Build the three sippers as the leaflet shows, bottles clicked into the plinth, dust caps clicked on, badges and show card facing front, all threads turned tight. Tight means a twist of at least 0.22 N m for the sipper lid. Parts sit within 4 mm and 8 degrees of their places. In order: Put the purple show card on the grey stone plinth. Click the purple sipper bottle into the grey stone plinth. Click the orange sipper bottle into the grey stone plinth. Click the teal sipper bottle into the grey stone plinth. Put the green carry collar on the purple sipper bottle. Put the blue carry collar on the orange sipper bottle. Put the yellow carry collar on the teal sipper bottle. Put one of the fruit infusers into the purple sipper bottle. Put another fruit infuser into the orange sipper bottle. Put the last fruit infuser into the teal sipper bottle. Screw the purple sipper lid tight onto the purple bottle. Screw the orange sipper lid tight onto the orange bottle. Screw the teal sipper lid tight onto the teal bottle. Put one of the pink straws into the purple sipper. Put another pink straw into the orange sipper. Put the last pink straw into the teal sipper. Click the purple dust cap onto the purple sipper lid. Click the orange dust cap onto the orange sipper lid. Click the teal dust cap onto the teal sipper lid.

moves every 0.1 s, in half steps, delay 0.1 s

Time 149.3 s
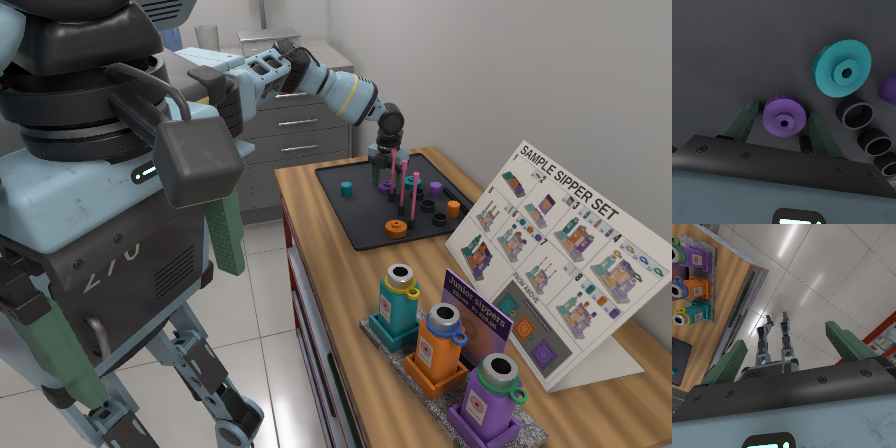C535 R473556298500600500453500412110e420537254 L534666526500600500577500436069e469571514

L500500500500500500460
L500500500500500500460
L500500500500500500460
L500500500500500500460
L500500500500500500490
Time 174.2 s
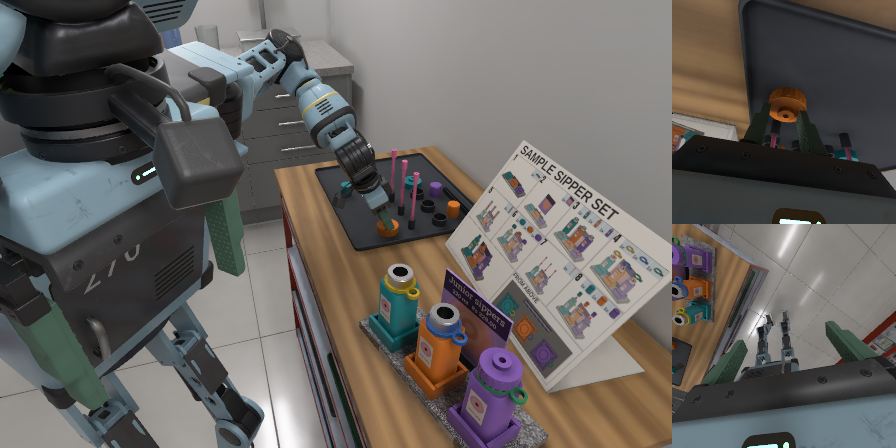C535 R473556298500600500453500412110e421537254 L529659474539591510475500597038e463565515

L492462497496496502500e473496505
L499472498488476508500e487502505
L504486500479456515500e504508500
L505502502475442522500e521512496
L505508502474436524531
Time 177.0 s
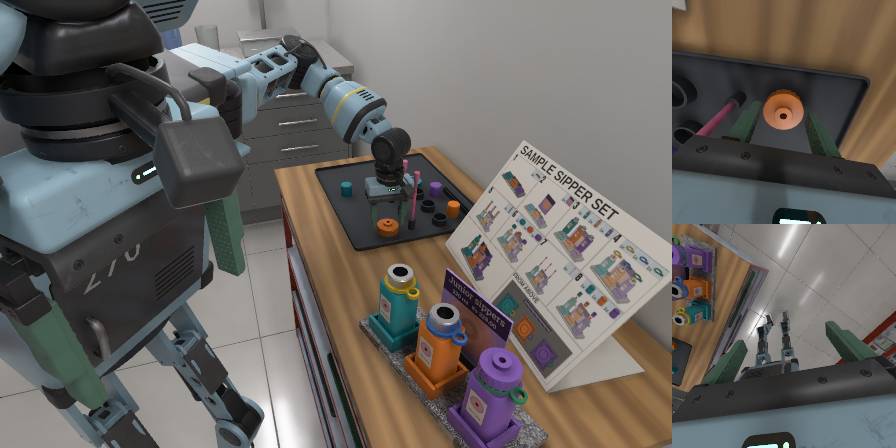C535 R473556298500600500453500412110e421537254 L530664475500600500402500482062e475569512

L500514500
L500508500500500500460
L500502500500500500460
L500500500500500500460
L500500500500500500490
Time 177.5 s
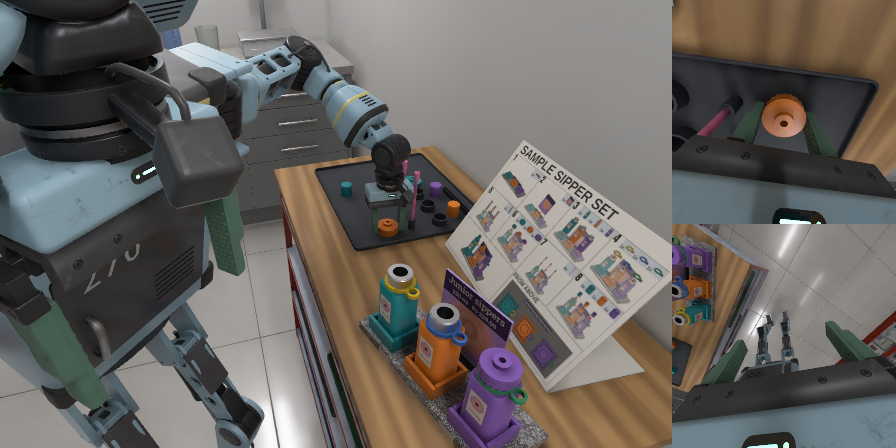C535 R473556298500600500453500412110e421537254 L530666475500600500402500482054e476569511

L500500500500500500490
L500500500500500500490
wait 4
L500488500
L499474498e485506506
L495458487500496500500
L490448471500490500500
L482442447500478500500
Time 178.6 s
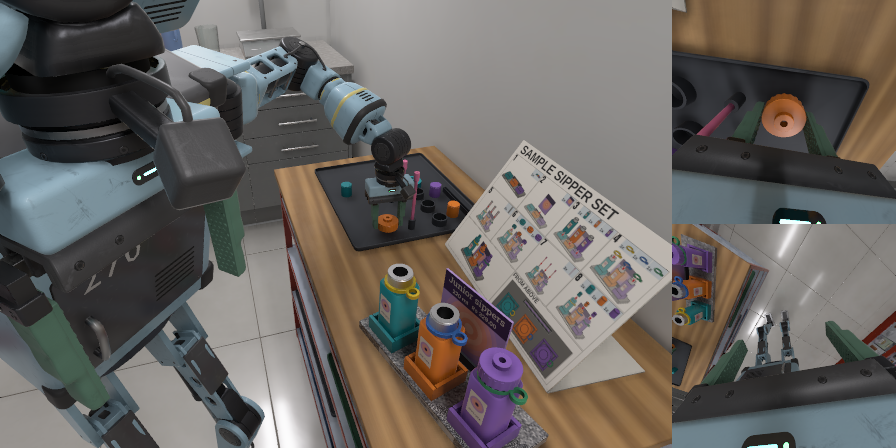C535 R473556298500600500453500412110e421537254 L529657472500600500402500479054e473569513

L474442423498464501500
L474444405499452503500
L476448400499442503500
L482450399499434503500
L485450400498430501500
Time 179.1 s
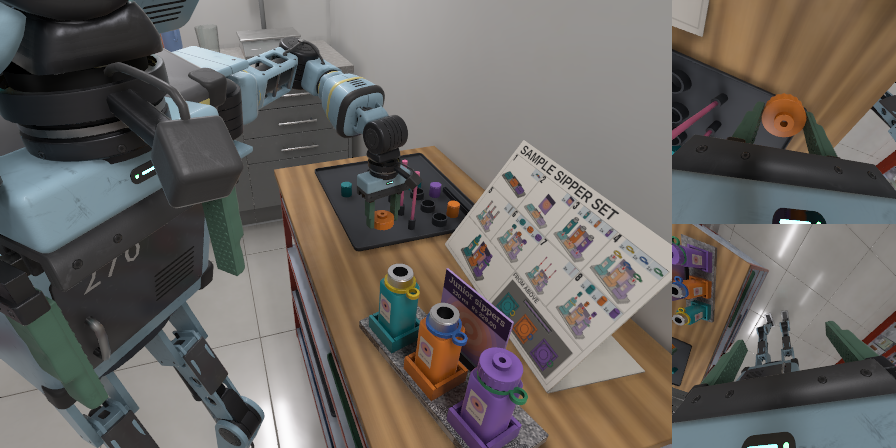C535 R473556298500600500453500412110e421537254 L523644451500600500418500443054e480569509

L489452400501428502500
L494454402501424502500
L501454405498424501500e581490443
L504454408498424501500
L510454410498424501500
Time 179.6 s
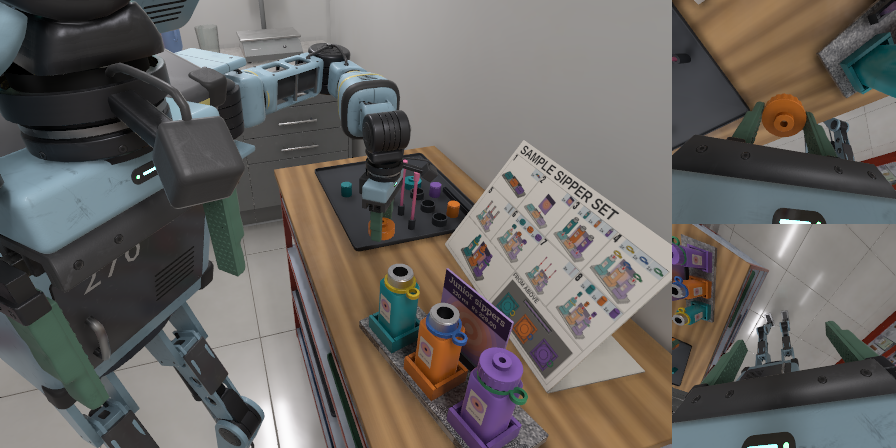C535 R473555298500600500453500412110e420536254 L522630422500600500479500402054e501568496

L512458409499424503500
L518456408500424500500
L522460408500424500500
L528472405500424500500e555478414
L535482401498424501500
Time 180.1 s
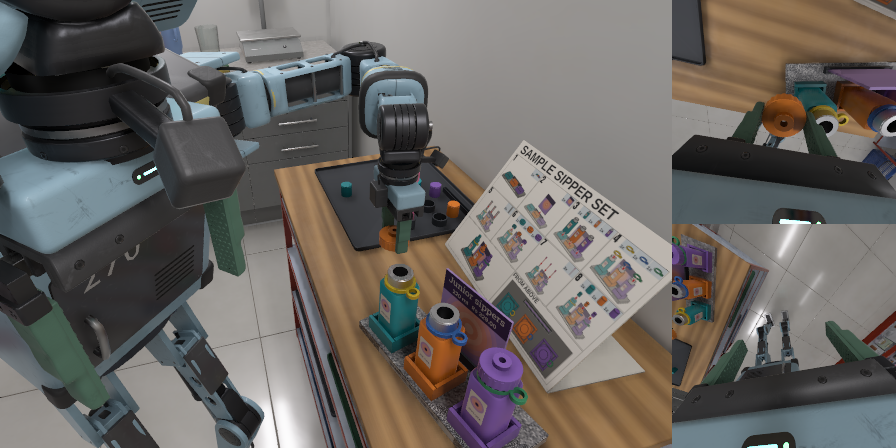C535 R473556298500600500453500412110e421537254 L527620397500600501547501412054e518563473

L544490401500428500500
L546496402500434500500
L545500412499446498500
L539500428499460498500
L533500450499474498500
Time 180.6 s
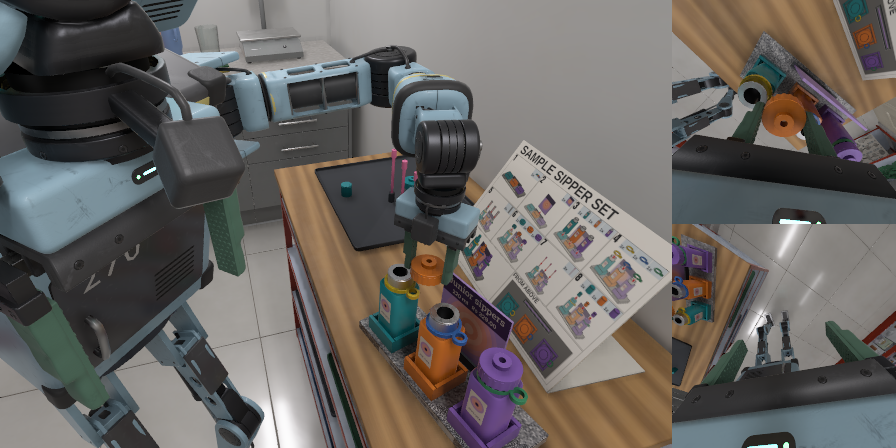C535 R473556298500600500453500412110e421537254 L537618375499600501585501447054e527562449

L524500468499484498500e505494466
L515500481497490499500
L508500489
L503502496
L502500499
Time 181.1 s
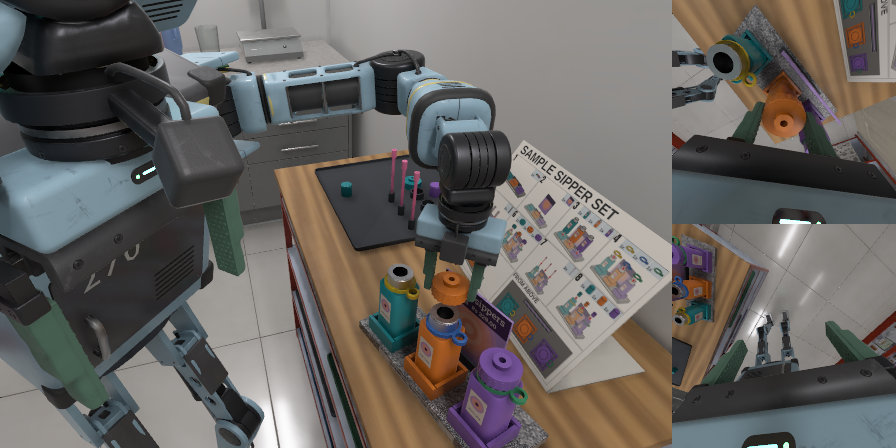C535 R473556298500600500453500412110e421537254 L542618368500600500590500457054e528561444

hold
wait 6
L495506489
L490510480
L490520476502500499500
L493524481
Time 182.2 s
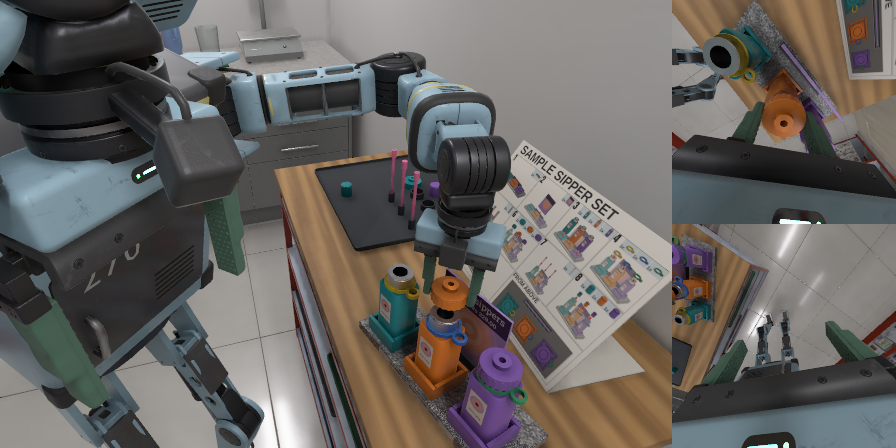C535 R473556298500600500453500412110e421537254 L541621365500600500590500457054e528562440

L495524489
L498516496
L498508501
L498504501
L500506500
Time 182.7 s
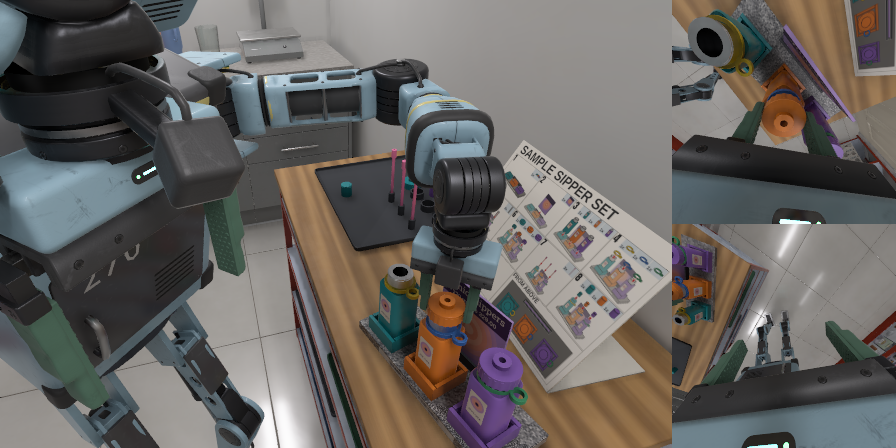C535 R473556298500600500453500412110e421537254 L540624363500600500590500457054e528564439

L500506500
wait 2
L500500500
hold
L500502500
L500506500
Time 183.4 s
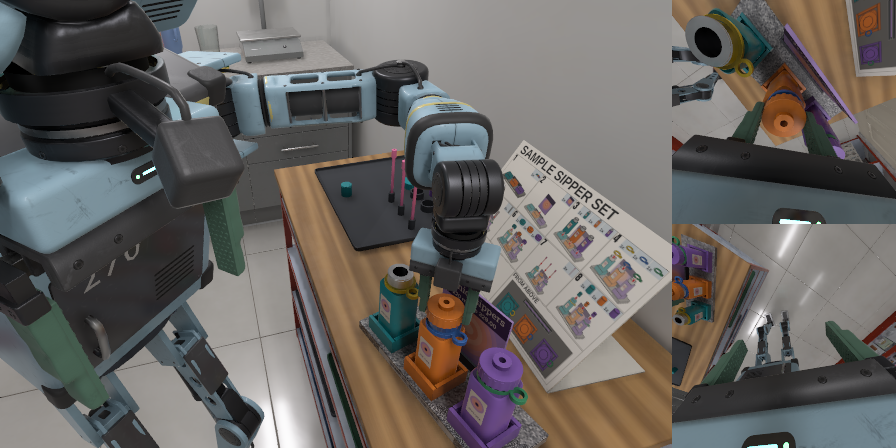C535 R473556298500600500453500412110e421537254 L540625363500600500590500457054e528564439

L500510500
L500510500
L500508500500506500500
L500504500500534500500
L500504500500566500500e500498500
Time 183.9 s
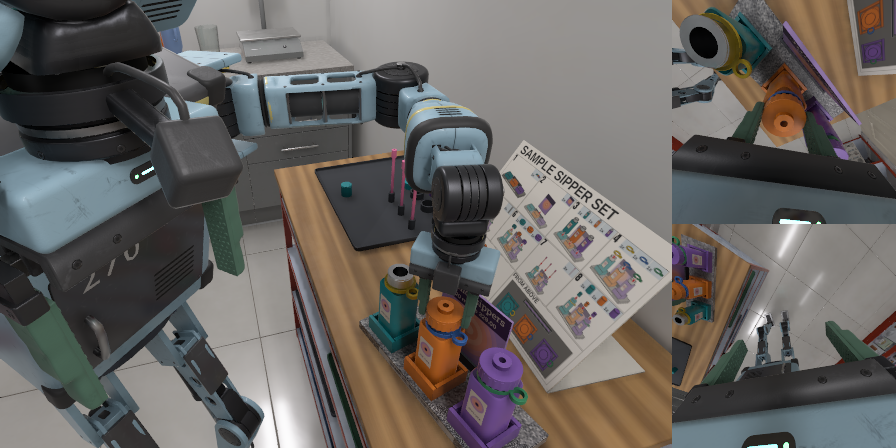C535 R473556298500600500453500412110e421537254 L540627363500600501582501442054e528565439

L501504502500592500500
L501504502499606498500
L501504502499612498500e499502503
L501504502499612498500
L501504502499612498500
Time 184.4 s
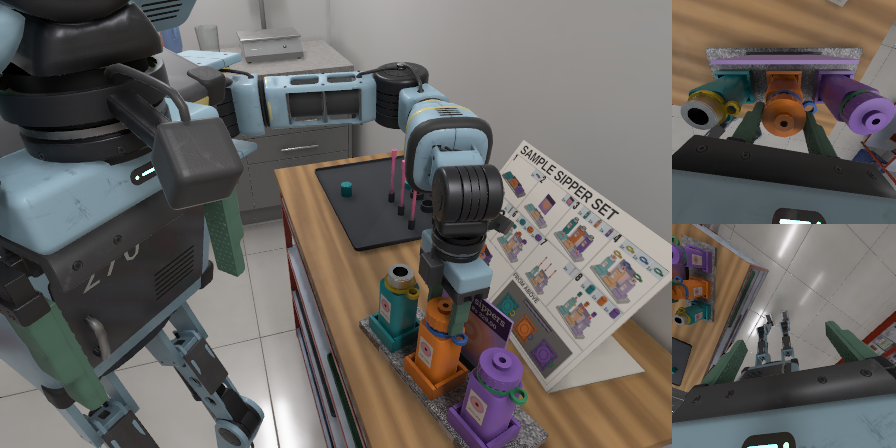C535 R473556298500600500453501412110e420537254 L540627363500600501509501400054e528565439

L501504502499612498500e500500504
L501504502499612498500
L501504502497612499500
L501504502497612499500e499502507
L501504502497612499500
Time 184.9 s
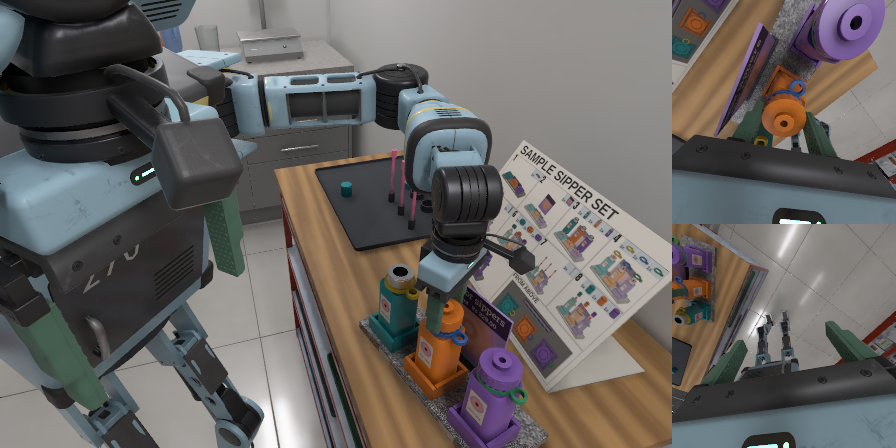C535 R473556298500600500453501412110e420537254 L540627363500600500414501449054e528566439

L501504502499614498500
L501504502499614498500e500502504
L501504502499612498500
L501504502499612498500
L502504504499612498500e499500503
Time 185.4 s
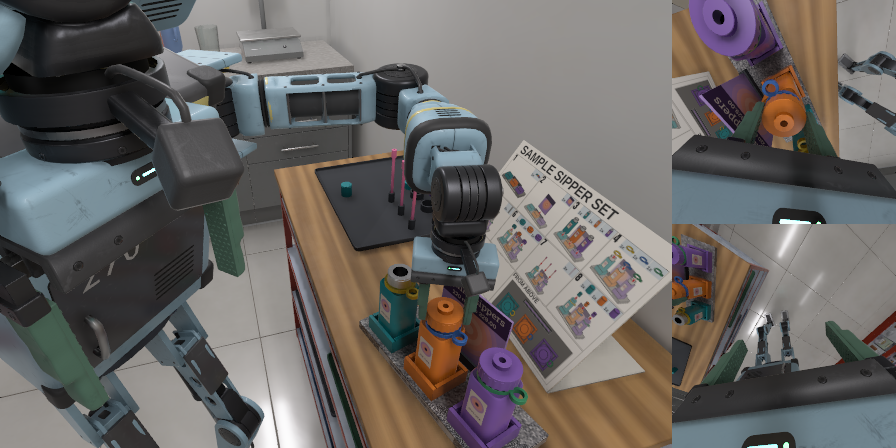C535 R473556298500600500453500412110e420537254 L540627363500600500408500539054e528566439

L501504502499612498500
L501504502499612498500
L501504502499612498500e501502502
L501504502499612498500
L503504501497612499500
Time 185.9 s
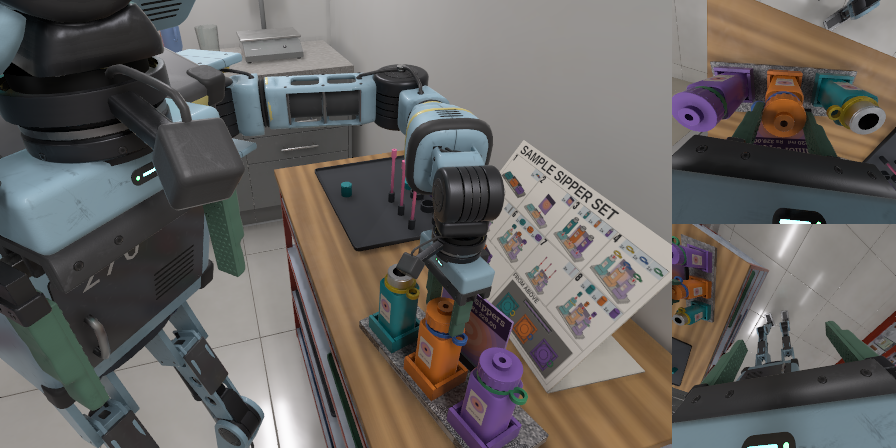C535 R473556298500600500453500412110e420537254 L540627363499600501495499600054e528566439

L503504501497612499500e500500504
L503504501496612497500
L503504501497612499500
L501504502497610499500e500502504
L501504502497602499500
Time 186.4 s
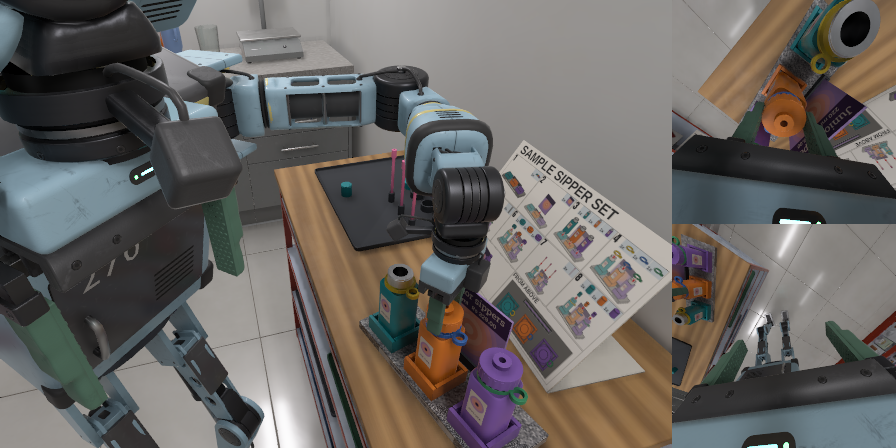C535 R473556298500600500453500412110e421537254 L540627363500600501582499557054e528566439

L501504502498586501500
L501504502498552501500
hold
hold
hold
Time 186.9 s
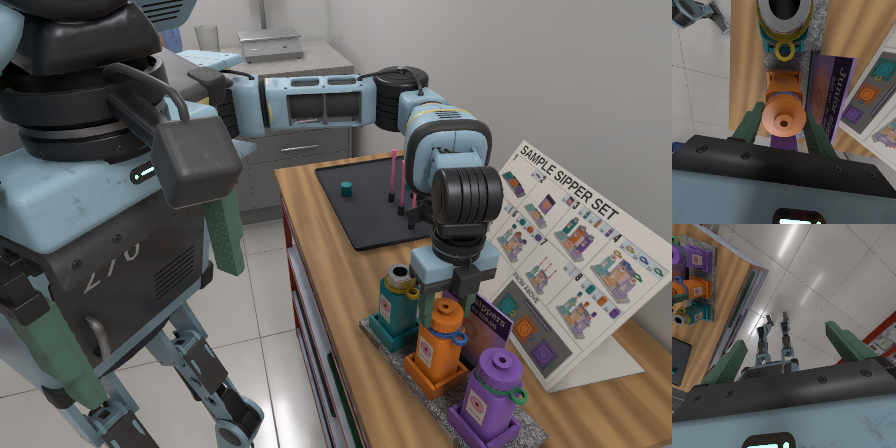C535 R473556298500600500453501412110e421537254 L540627363500600501596500529054e528567439

L500502500498500501510
L501502502498494501509
L501502502498466501500e499494503
L500500500498432501500
L499498498498408501500
L500500500501394502500
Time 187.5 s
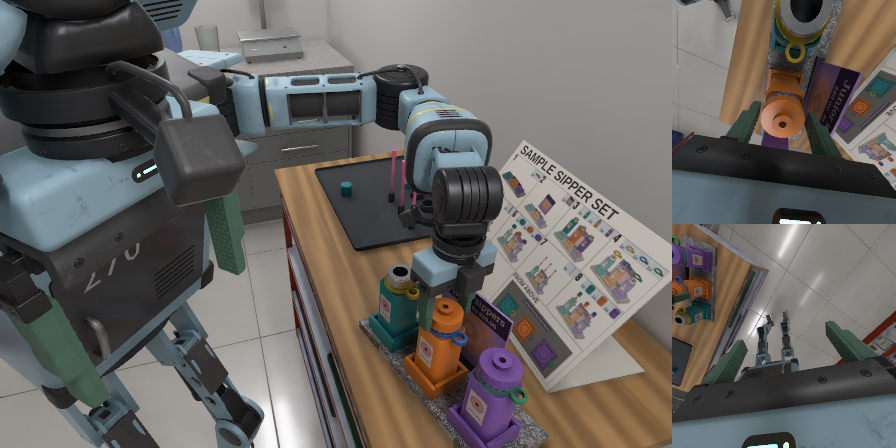C535 R473556298500600500453500412110e421537254 L540628363500600500580500560063e528567439

L502500499501388502500e500496500
L500500500501388502500
L500500500500388500500
L500500500500388500500e499498503
L500500500501388502500
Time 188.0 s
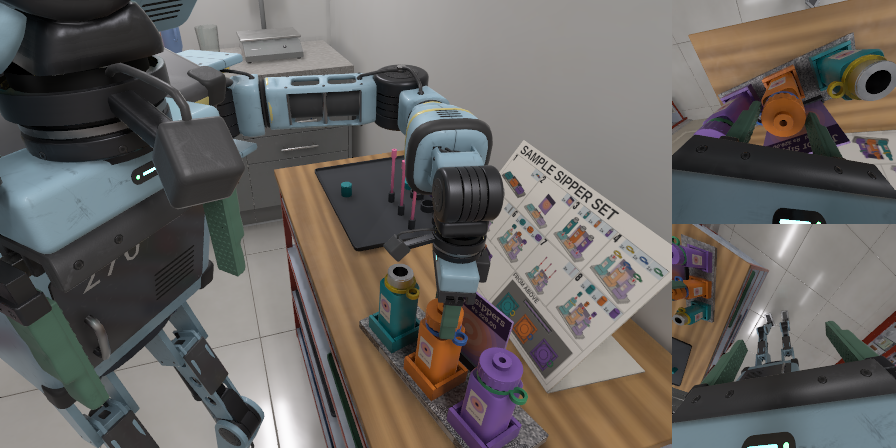C535 R473556298500600500453500412110e420537254 L540628363500600500491500600063e528566439

L500500500501388502500
L498502501501388502500e500498500
L500500500500386500500
L500500500500386500500
L500502500499388503500e500498500
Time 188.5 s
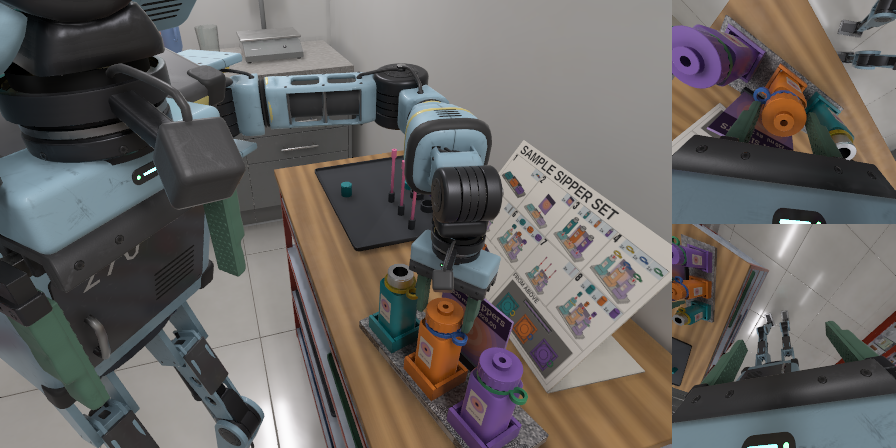C535 R473556298500600500453500412110e420537254 L540628363500600500405501532063e528566439

L500500500499388503500
L500498500500388500500
L500500500500388500500e501498497
L500500500501386502500
L500500500501386502500
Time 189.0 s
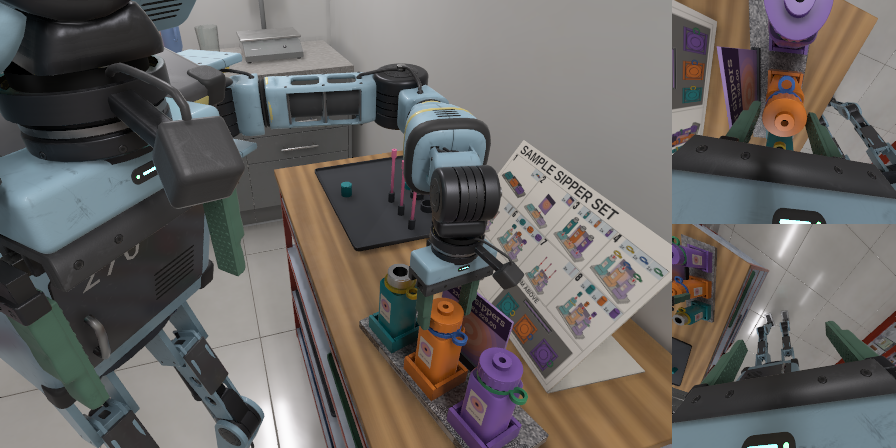C535 R473556298500600500453500412110e420537254 L540628363501600500418501443063e528566439

L500500500500390500500e499496498
L500502500500400500500
L500500500498416501460
L500500500499450503460
L500500500500480500460
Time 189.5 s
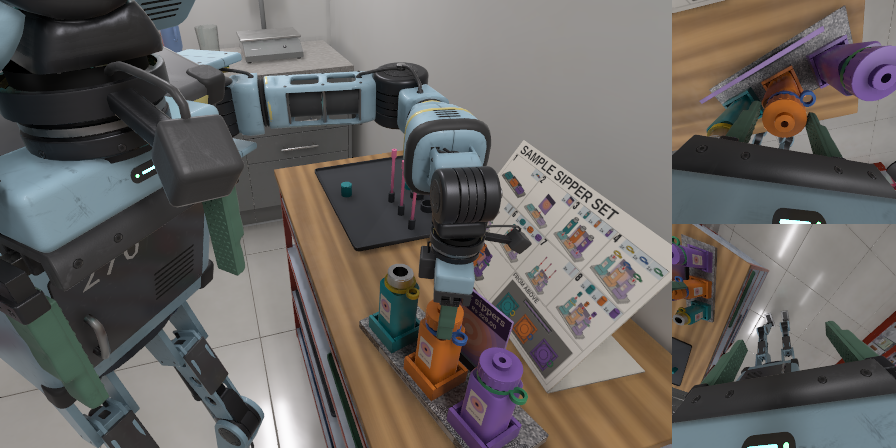C535 R473556298500600500453500412110e420537254 L540628363500600500492500400055e528566439

L501500502500496500490
L501500502500506500490
L501500502500536500490
L501500502500570500500e500494500
L501500502501594497500
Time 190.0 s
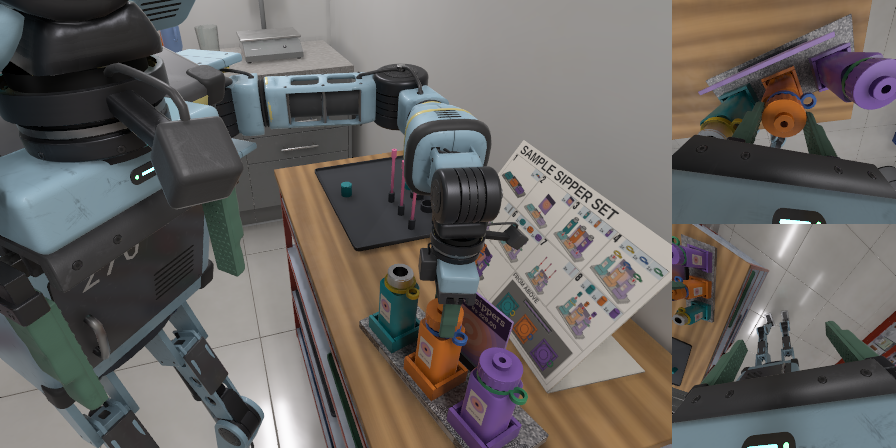C535 R473556298500600500453500412110e420537254 L540628363500600500471500404054e528566439

L501500502501606497500
L501500502499612498500
L501500502499614498500e501496502
L501500502499612498500
L501500502499612498500
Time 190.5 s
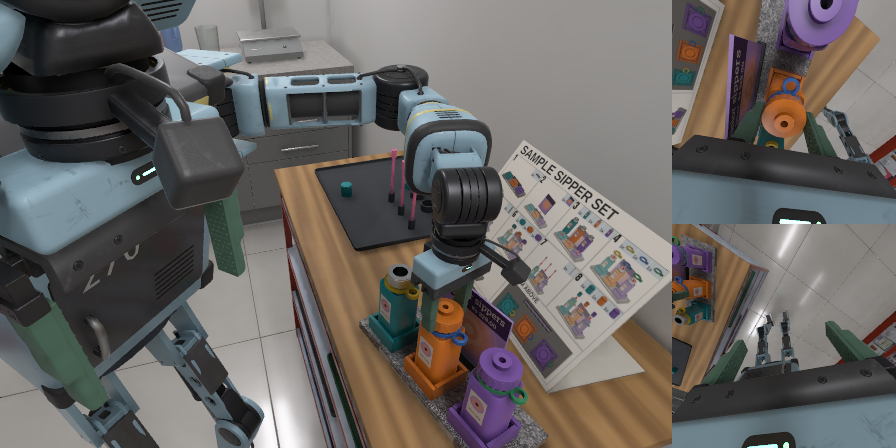C535 R473556298500600500453500412110e421537254 L540628363499600500403499474054e528566439

L501500502498612496500e499500503
L501500502498612496500
L501500502498614496500
L503500501498614496500e499498503
L503500501498612496500
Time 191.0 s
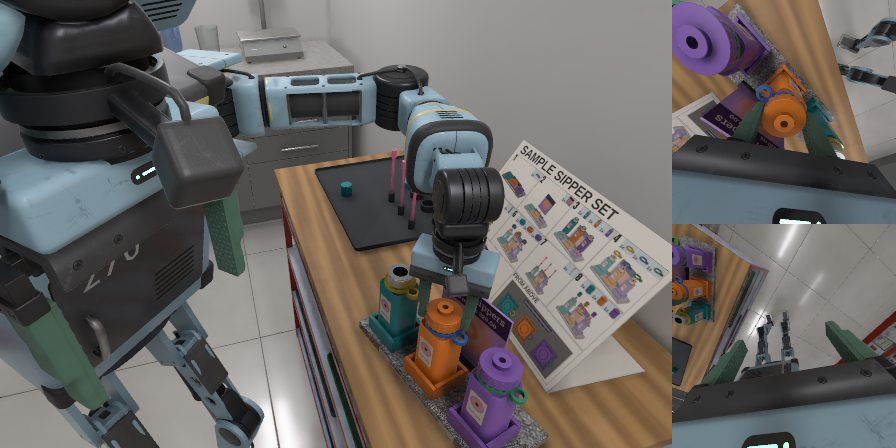C535 R473556298500600500453500412110e420537254 L540628363499600501429499570054e528566439

L503500501496612497500
L501500502496612497500e501500506
L501500502496614497500
L501500502495612498500
L501500502495612498500e499498507
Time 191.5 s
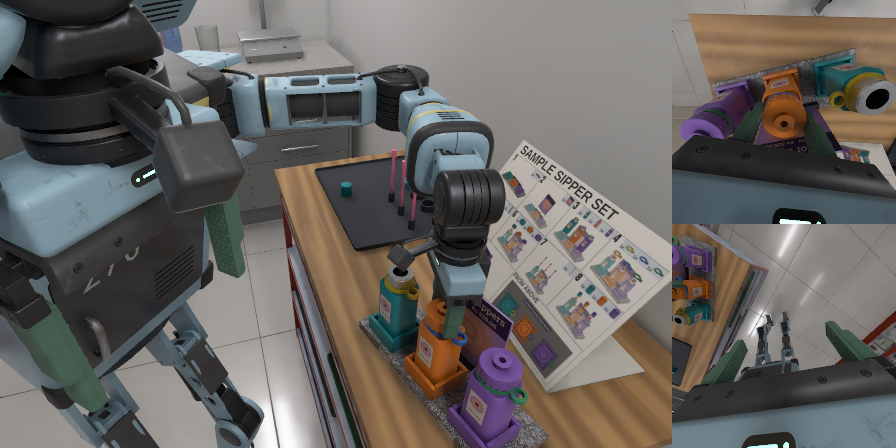C535 R473556298500600500453501412110e421537254 L540628363499600502524499597054e528567438

L501500502495614498500
L501500502496612500500
L501500502496602502500
L501500502496584502500e500498504
L501500502498554501500
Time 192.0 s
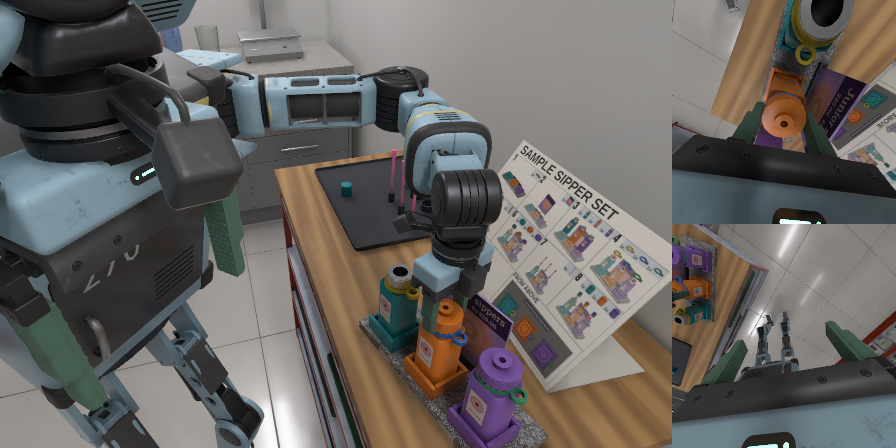C535 R473556298500600500453501412110e421537254 L540628363500600501589500545054e528567439

hold
hold
hold
L501500502500506500512
hold
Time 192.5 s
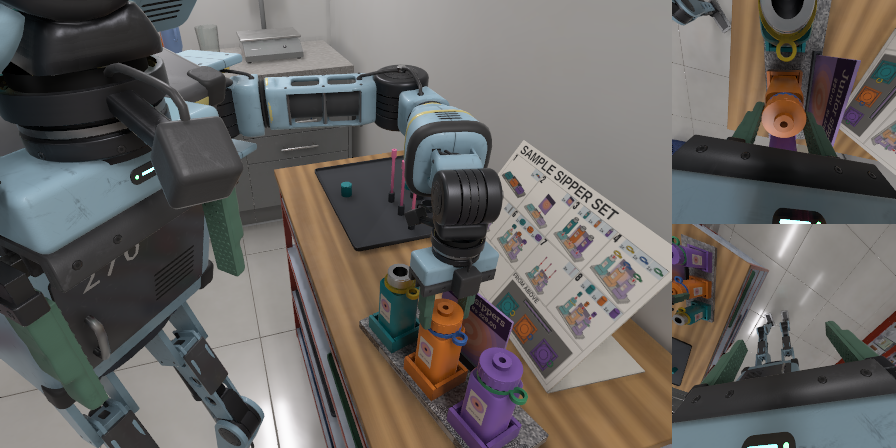C535 R473556298500600500453500412110e421537254 L540628363500600501595500531062e528566439

hold
hold
hold
hold
L500486500
L500474500
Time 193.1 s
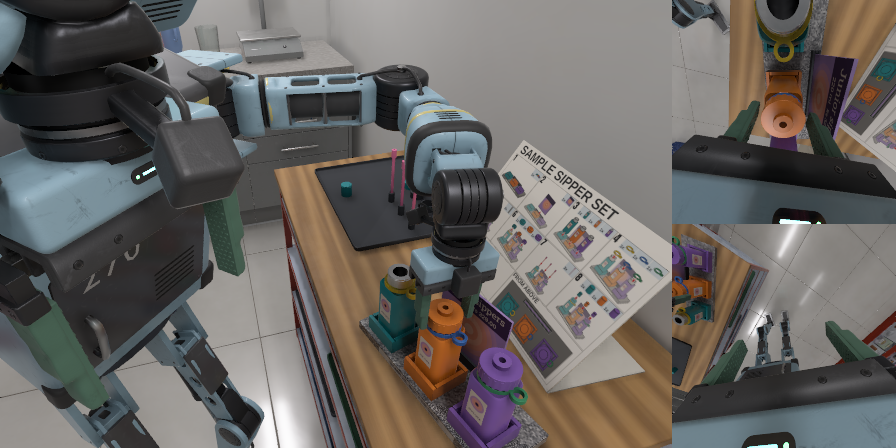C535 R473556298500600500453500412110e421537254 L540628363500600501596500529066e528566439

L501464502
L500462509500498500503
L502462535500492500500
L505466563500486500500
L508480590500478500500
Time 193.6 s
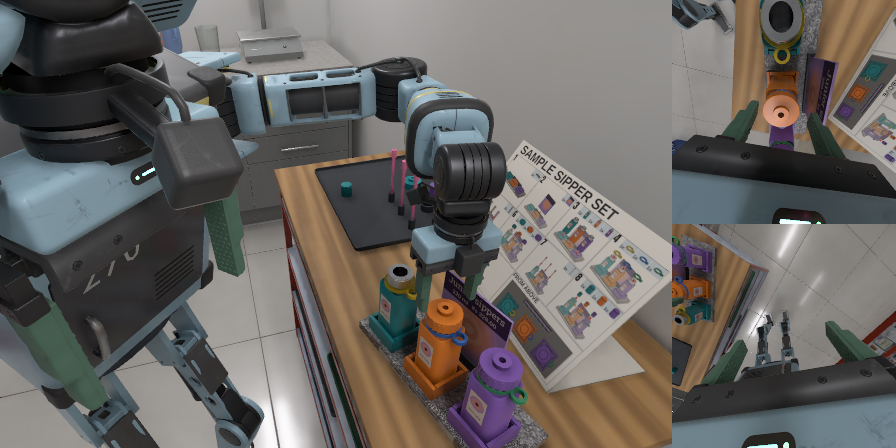C535 R473556298500600501453501412110e420537254 L540618370500600500594500534069e527562446

L510494607500472500500e476494598
L511504613501466502500
L510504612501464502500
L509508614501460502500
L511504613500456500500
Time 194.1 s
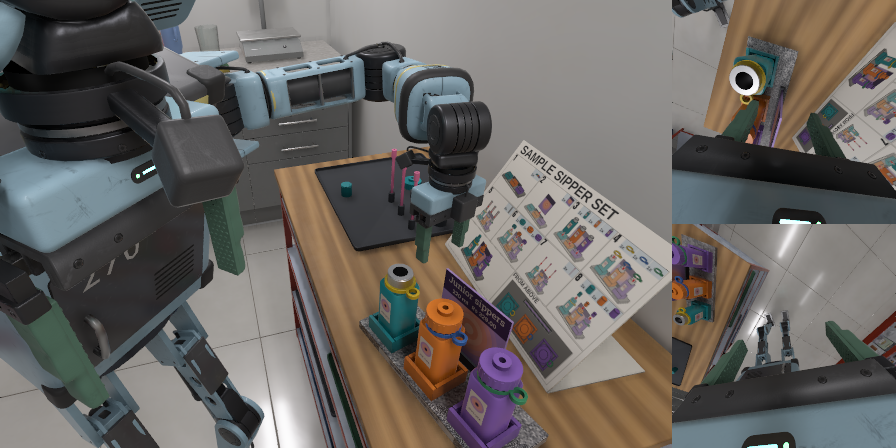C535 R473556298500600501453501412110e420537254 L543618397500600500581500558069e519563473

L509504614500454500500
L509504614500452500500
L511506613500450500500
L510506612501448502500
L508506613501446502500
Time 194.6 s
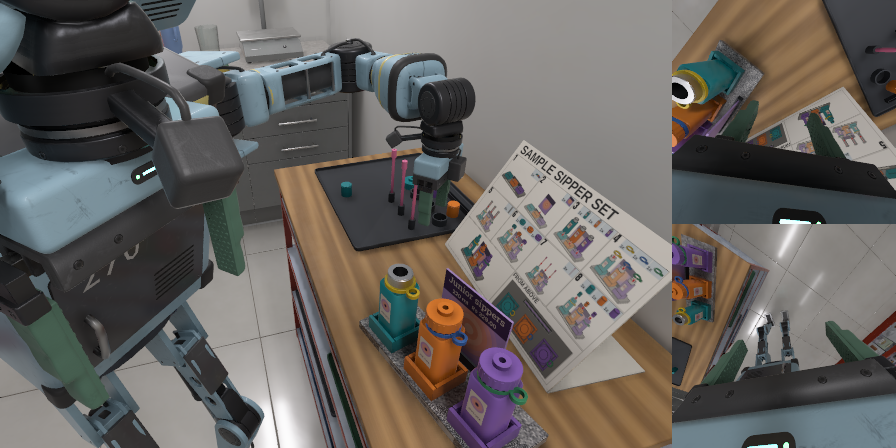C535 R473556298500600500453501412110e420537254 L545619427500600499548501588069e503566494

L511504613502446499500
L511504613502446499500
L510504612500446500500
L509506614500446500500
L511506613500446500500e450508530
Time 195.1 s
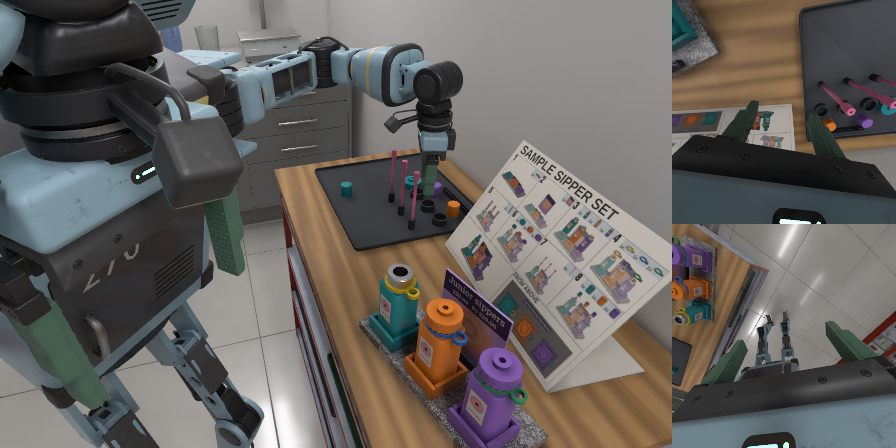C535 R473556298500600500453501412110e420537254 L548620461500600500494500600069e486568506

L511506613500448500500e458510524
L510508612501450502500e463510519
L509516610502452499500e467504515
L510532607502454499500e474504511
L509550601500460500500e488506506
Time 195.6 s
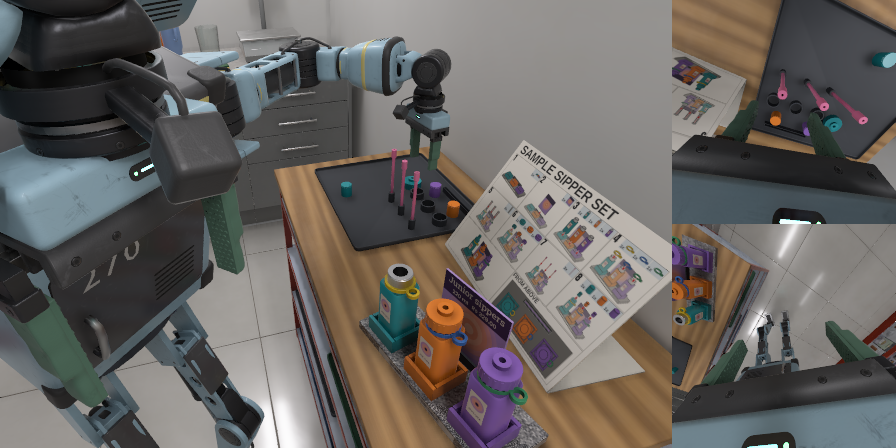C535 R473556298500600500453501412110e420537254 L550623488500600500454500589069e477569511

L510562594500464500500
L508568590502468499500
L507570588502472499500
L508570586500474500500
L509570583500476500500
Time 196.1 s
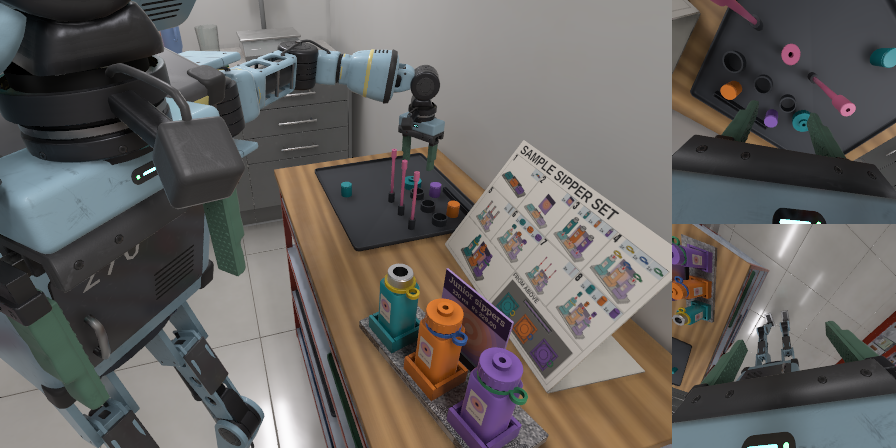C535 R473556298500600500453501412110e420537254 L552640513500600500429500570069e478570510

L510564576502480499500
L509554565502486499500
L507540548501490497500
L503526532501494497500
L502516517
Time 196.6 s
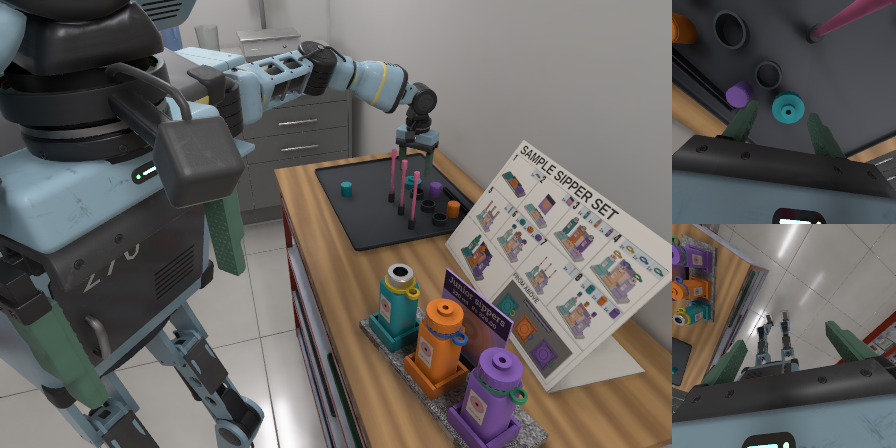C535 R473556298500600500453500412110e420537254 L554655531500600500419500558069e487571506

L503508510500498500500
hold
hold
hold
hold
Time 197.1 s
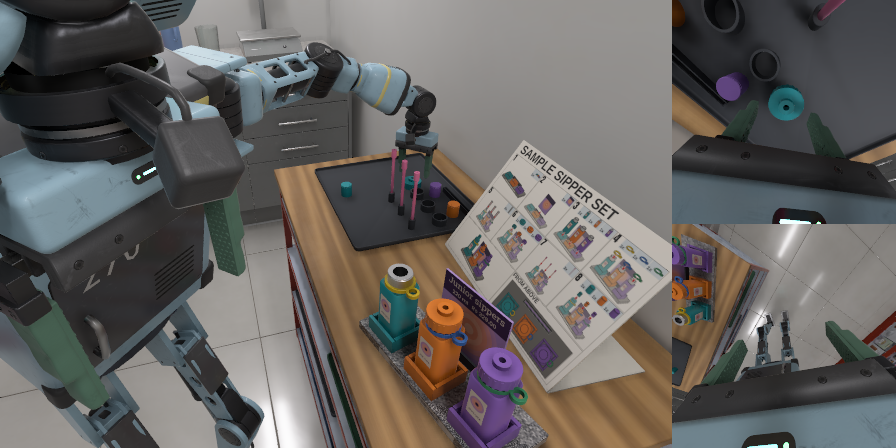C535 R473556298500600500453500412110e420537254 L555656532500600500418500557069e489572505

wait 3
L496510500
L493522499500498500500
L496534500
L500538500
L502532499
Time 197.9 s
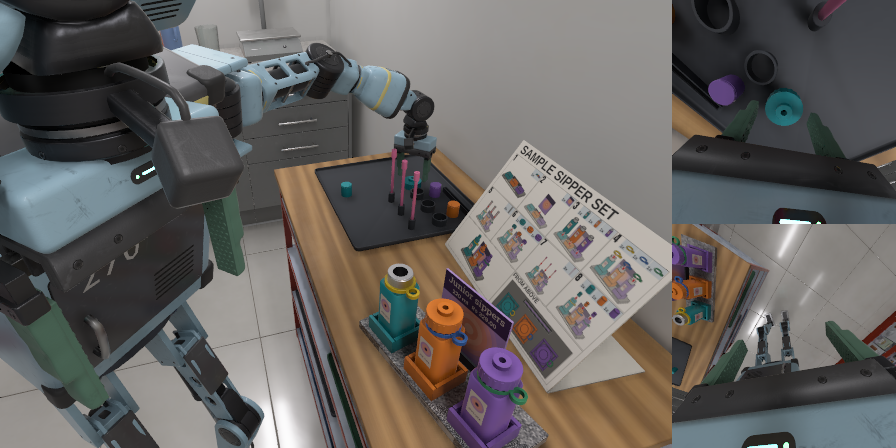C535 R473556298500600500453500412110e420537254 L553661532500600500418500557069e491573503

L500522500
L500514500
hold
L499504498
hold
